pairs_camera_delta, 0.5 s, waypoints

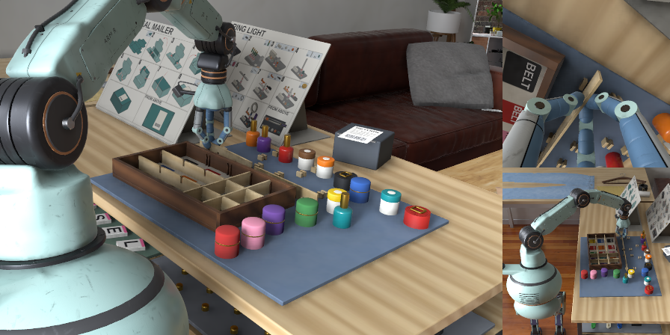R -96 -61 1456, -6 93 37, 73 -21 65, 0, tips 0 -11 146, 4 3 145, -6 3 145. Base. Camera 518, 6 -93 -36

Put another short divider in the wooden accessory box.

position x=+13 y=-35 z=-46 rotation rx=-1.1 ry=+16.2 rz=+6.7 grip=+22 thumb thumb_x=+0 thumb_y=+22 thumb_z=-13 index index_x=-24 index_y=-15 index_z=-22 middle middle_x=+26 middle_y=-15 middle_z=-22 | base forward=+0 left=+0 turn_left=+0.0
